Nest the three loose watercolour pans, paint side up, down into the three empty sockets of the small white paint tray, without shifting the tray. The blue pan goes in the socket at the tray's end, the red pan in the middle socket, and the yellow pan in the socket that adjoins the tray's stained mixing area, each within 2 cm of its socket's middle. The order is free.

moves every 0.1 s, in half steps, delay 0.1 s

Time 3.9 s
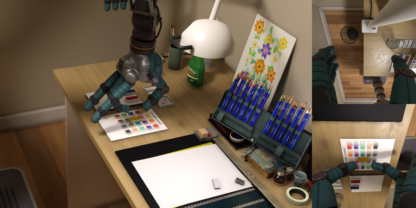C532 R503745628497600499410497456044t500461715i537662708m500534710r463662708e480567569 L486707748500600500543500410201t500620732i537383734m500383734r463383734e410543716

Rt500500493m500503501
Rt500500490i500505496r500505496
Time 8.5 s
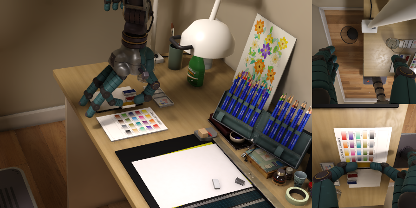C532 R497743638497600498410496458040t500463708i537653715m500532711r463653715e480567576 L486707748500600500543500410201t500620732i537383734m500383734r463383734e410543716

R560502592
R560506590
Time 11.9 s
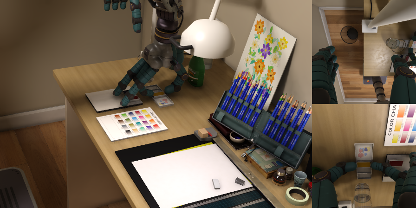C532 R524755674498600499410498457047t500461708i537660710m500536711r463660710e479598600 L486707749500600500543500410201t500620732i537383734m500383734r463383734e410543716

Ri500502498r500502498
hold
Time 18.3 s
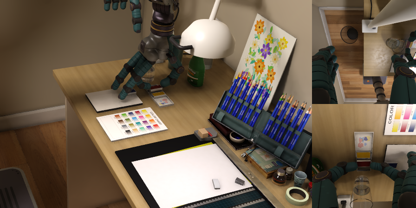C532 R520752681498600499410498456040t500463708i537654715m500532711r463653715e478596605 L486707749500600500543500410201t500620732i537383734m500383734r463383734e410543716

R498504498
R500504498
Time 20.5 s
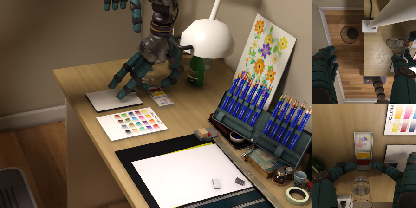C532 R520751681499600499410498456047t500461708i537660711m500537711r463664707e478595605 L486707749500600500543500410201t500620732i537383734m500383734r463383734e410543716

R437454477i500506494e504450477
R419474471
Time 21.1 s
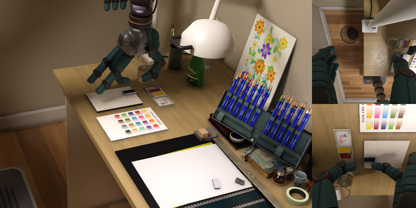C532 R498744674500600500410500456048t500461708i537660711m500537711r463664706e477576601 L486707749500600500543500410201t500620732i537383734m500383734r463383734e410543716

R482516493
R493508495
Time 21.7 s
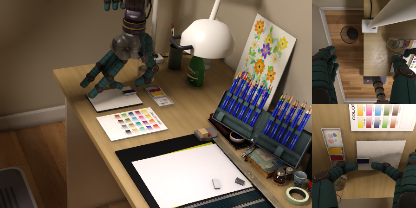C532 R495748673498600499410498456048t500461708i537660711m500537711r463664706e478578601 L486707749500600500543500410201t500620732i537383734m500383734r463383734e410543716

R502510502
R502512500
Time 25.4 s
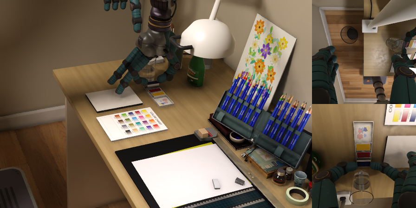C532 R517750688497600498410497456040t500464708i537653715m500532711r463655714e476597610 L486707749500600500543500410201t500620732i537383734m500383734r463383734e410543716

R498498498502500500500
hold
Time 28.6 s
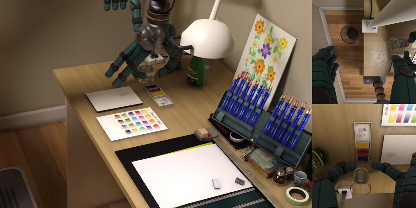C532 R516742687499600500410499456048t500460708i537664707m500537711r463664707e477589607 L486707749500600500543500410201t500620732i537383734m500383734r463383734e410543716

R473434489i500501499
R473450487
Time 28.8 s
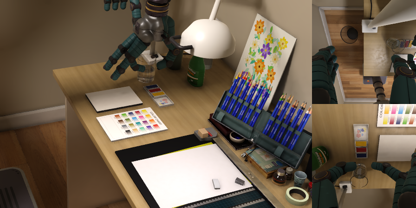C532 R514733687499600500410499456048t500460708i537663707m500537711r463664707e477581604 L486707749500600500543500410201t500620732i537383734m500383734r463383734e410543716

R476466490
R482478493
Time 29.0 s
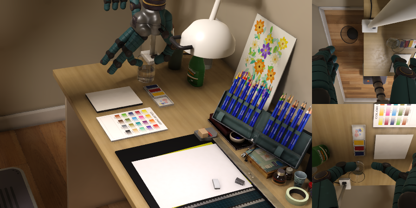C532 R511728685499600500410499456048t500460708i537665706m500537711r463664707e477575602 L486707749500600500543500410201t500620732i537383734m500383734r463383734e410543716

R489488496
R495496497
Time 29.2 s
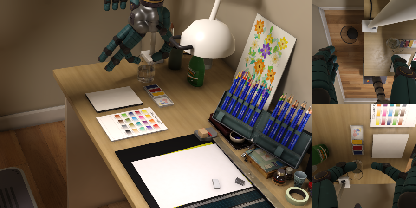C532 R510726685499600500410499456048t500460708i537665706m500537711r463664707e476573601 L486707749500600500543500410201t500620732i537383734m500383734r463383734e410543716

hold
hold
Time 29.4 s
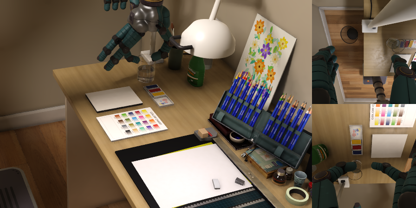C532 R509725684498600500410498456048t500460708i537665706m500537711r463664707e476572601 L486707749500600500543500410201t500620732i537383734m500383734r463383734e410543716

hold
hold
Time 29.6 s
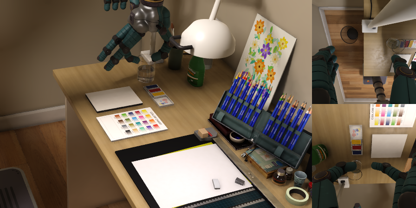C532 R509726684498600499410498456048t500460708i537665706m500537711r463664707e476573601 L486707749500600500543500410201t500620732i537383734m500383734r463383734e410543716

hold
hold
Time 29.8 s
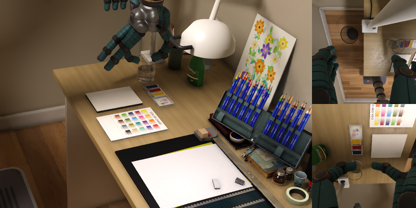C532 R509726684498600499410498456048t500460708i537665706m500537711r463664707e476573601 L486707749500600500543500410201t500620732i537383734m500383734r463383734e410543716

hold
hold
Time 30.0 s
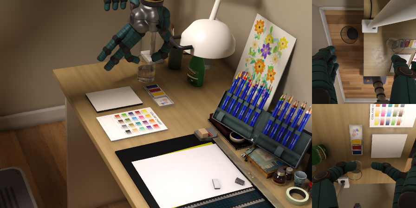C532 R509726684498600499410498456048t500460708i537665706m500537711r463664707e476573601 L486707749500600500543500410201t500620732i537383734m500383734r463383734e410543716

hold
hold
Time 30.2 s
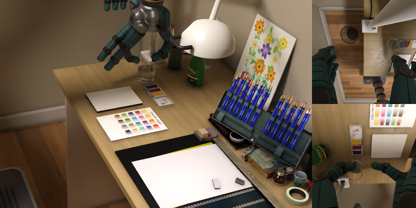C532 R509726684498600499410498456048t500460708i537665706m500537711r463664707e476573601 L486707749500600500543500410201t500620732i537383734m500383734r463383734e410543716

hold
hold
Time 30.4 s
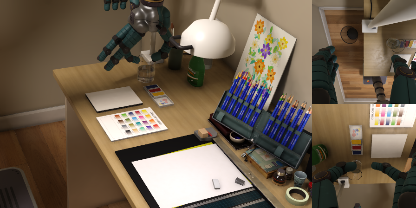C532 R509726684498600499410498456048t500460708i537665706m500537711r463664707e476573601 L486707749500600500543500410201t500620732i537383734m500383734r463383734e410543716

done
